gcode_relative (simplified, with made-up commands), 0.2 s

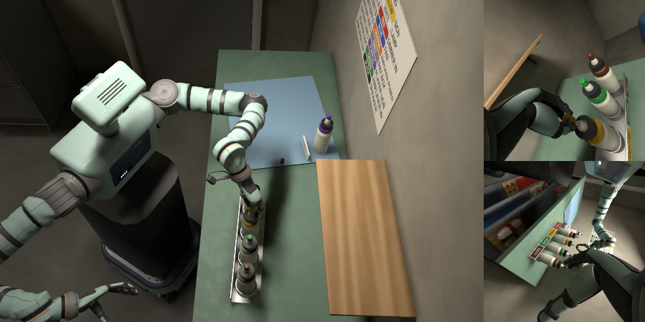R 406 -378 247, 84 9 -53, -10 99 0, 81, tips 13 -10 103, 18 89 104, 3 90 105. L 531 59 237, 1 0 -100, -98 20 -1, 8, tips 12 -31 105, 20 -52 105, 5 -51 105. Base. Camera 791 -420 1306, -29 47 -83, 85 53 0

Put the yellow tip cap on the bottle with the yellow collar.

T2 G91 G1 X-0.2 Y-0.7 Z-4.8 A0.0 B0.0 C0.0 S0.0
